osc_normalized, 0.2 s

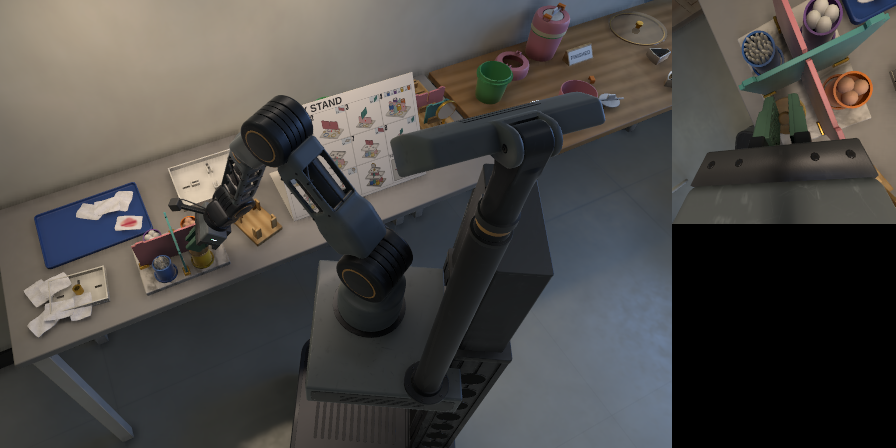R 493 -164 94, 61 17 -78, 26 -96 0, 14. Base. Camera 105 562 1219, 3 -59 -81, -100 -8 1

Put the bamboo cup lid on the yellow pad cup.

[0.001, -0.001, 0.002, 0.000, 0.000, 0.000, 0.40, 0.000, 0.000, 0.000]
